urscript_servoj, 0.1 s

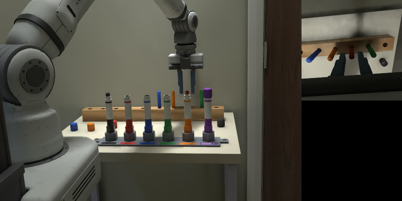R joints 27 44 82 0 54 -27, 616 -287 104, 0 0 -100, -1 -100 0, 27. Torso joints 536. Base. Camera -590 -374 353, 96 17 -23, 16 -99 -5
servoj([0.4759, 0.7722, 1.4343, -0.0024, 0.9367, -0.4690])
rq_move(193)
set_torso([0.536])
set_base([0.000, 0.000, 0.0000])

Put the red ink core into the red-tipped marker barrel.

rq_move(235)
set_base([0.000, 0.000, 0.0002])
